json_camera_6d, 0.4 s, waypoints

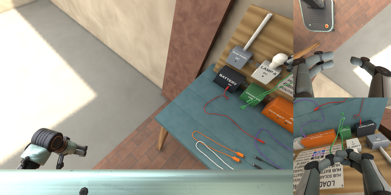R 570 -100 556, 35 25 91, -56 -72 41, 0, tips 0 -5 130, 12 -6 128, -12 2 131. L -343 269 703, 0 52 85, -100 0 0, 36, tips 0 27 129, 12 -26 131, -12 -26 131. Base. Head 0 58. Camera 817, 0 -52 -85
{"right": {"position": [0.570, -0.100, 0.556], "rotation": [-0.752, 0.651, 0.109, -0.562, -0.718, 0.411], "gripper": 0.000, "thumb": [0.000, -0.005, 0.130], "index": [0.012, -0.006, 0.128], "middle": [-0.012, 0.002, 0.131]}, "left": {"position": [-0.343, 0.269, 0.703], "rotation": [0.001, 0.853, -0.521, -1.000, 0.000, -0.002], "gripper": 0.036, "thumb": [0.000, 0.027, 0.129], "index": [0.012, -0.026, 0.131], "middle": [-0.012, -0.026, 0.131]}, "base": [0.000, 0.000, 0.000], "head": [0.001, 1.020]}

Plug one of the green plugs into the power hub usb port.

{"right": {"position": [0.582, -0.089, 0.556], "rotation": [-0.339, 0.931, -0.138, -0.873, -0.256, 0.415], "gripper": 0.001, "thumb": [0.000, 0.012, 0.113], "index": [0.012, -0.016, 0.119], "middle": [-0.012, -0.016, 0.118]}, "left": {"position": [-0.343, 0.269, 0.702], "rotation": [0.001, 0.853, -0.522, -1.000, 0.000, -0.002], "gripper": 0.036, "thumb": [0.000, 0.027, 0.130], "index": [0.012, -0.026, 0.130], "middle": [-0.012, -0.027, 0.131]}, "base": [0.000, 0.000, 0.001], "head": [-0.001, 1.018]}
